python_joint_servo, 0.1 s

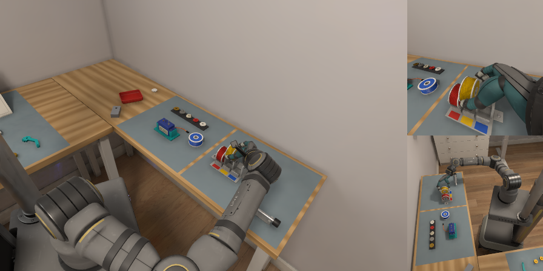R joints 64 97 99 96 120 -54 -164, 528 86 80, -28 67 -69, 93 38 0, 50, tips 13 7 105, 18 70 105, 3 69 105. Torso joints 460. Base. Camera 163 -351 629, 37 66 -66, 89 -44 6
arm.servo_j([1.114, 1.699, 1.720, 1.674, 2.094, -0.945, -2.862])
arm.gripper.move(0.050)
arm.move_thumb(0.013, 0.007, 0.105)
arm.move_index(0.018, 0.070, 0.105)
arm.move_middle(0.003, 0.069, 0.105)
torso.move(0.460)
base.move(0.000, 0.000, 0.000)

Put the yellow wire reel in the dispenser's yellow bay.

arm.servo_j([1.121, 1.733, 1.685, 1.678, 2.072, -0.922, -2.887])
arm.gripper.move(0.035)
arm.move_thumb(0.014, 0.024, 0.103)
arm.move_index(0.017, 0.059, 0.104)
arm.move_middle(0.003, 0.063, 0.104)
